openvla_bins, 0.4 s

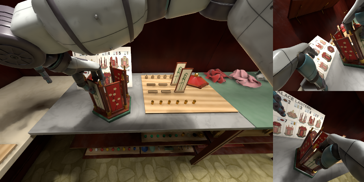R -186 -9 408, 3 74 67, 50 -59 63, 2, tips 21 45 152, 34 68 154, 9 68 153. L -408 -105 492, 24 57 79, -65 70 -31, 119, tips 22 14 152, 30 -130 154, 6 -130 154. Base. Head -1 39. Camera 432, 0 -78 -63

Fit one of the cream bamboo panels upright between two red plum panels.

129 136 134 128 128 128 3 127 120 130 129 133 129 129 132 129 128 128 128 128 128 128 255 128 128 128 128 128 128 128 128 128 128 128 128 128 128
